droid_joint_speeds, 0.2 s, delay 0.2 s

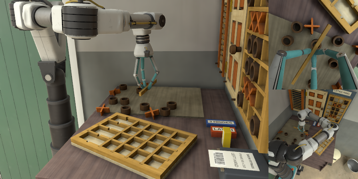R joints 87 40 -92 102 -95 85 75, 490 -97 117, 4 2 -100, -97 23 -3, 5, tips 0 -12 199, 5 5 198, -5 5 198. Torso joints 447. Base. Camera 599 -1120 458, -15 93 -32, 99 14 -4

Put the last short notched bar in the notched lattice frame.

[-0.05, 0.66, 0.03, 0.43, -0.05, -0.04, -0.02, 1.00, 0.000, 0.000, 0.000, 0.000, 0.000, 0.000, 0.000, 0.000, 0.000, 0.000, 0.000, 0.000, 0.00]
